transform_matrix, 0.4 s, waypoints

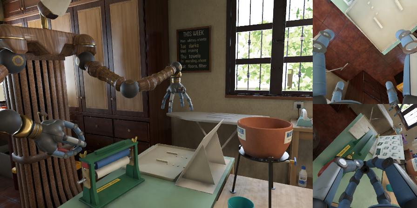R 574 -274 295, 11 85 -51, 99 -7 9, 17, tips 0 -19 179, 19 0 178, 0 18 179, -18 0 178. L 607 565 299, 0 0 -100, 4 -100 0, 195, tips 0 110 179, 110 0 179, 0 -110 179, -110 0 179. Base. Camera 1307 -862 596, -51 84 -17, 86 51 -4
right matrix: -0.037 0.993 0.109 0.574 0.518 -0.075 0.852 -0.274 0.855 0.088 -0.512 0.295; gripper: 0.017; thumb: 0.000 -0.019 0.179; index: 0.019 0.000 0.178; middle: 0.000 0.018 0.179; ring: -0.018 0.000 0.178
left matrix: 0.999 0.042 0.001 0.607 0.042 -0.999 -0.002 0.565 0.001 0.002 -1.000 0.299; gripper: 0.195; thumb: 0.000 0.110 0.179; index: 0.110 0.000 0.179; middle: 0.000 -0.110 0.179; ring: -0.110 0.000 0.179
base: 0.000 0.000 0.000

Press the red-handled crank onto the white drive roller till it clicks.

right matrix: -0.434 0.894 0.114 0.566 0.331 0.041 0.943 -0.302 0.838 0.447 -0.313 0.263; gripper: 0.002; thumb: 0.000 -0.009 0.173; index: 0.007 0.001 0.171; middle: 0.001 0.004 0.172; ring: -0.003 0.001 0.170
left matrix: 0.999 0.042 0.001 0.607 0.042 -0.999 -0.001 0.564 0.001 0.001 -1.000 0.299
